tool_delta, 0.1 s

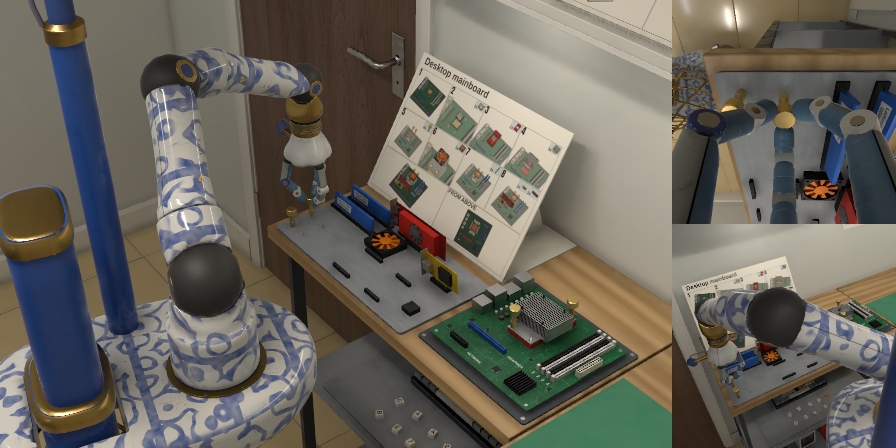R -94 1152 1744, 0 100 0, 100 0 8, 15, tips 0 -15 146, 14 8 146, -13 8 146. Base. Camera 1212, -2 57 82, 100 4 0

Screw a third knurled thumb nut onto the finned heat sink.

R495503479500500497485t500508497i490495495m509495495
